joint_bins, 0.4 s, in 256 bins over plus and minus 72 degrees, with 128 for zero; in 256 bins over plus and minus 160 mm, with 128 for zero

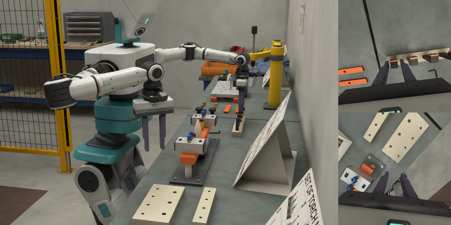R joints 119 84 -108 135 -80 95 106, 301 -325 150, 1 1 -100, -82 -57 -1, 43. L joints 89 71 -94 83 -90 86 17, 468 483 71, 0 0 -100, 8 -100 0, 41. Torso joints 351. Base. Camera 774 -1536 649, -31 91 -28, 95 32 -1

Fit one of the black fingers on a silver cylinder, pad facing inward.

125 149 130 126 120 135 106 85 128 128 128 128 128 128 128 81 128 128 128 128
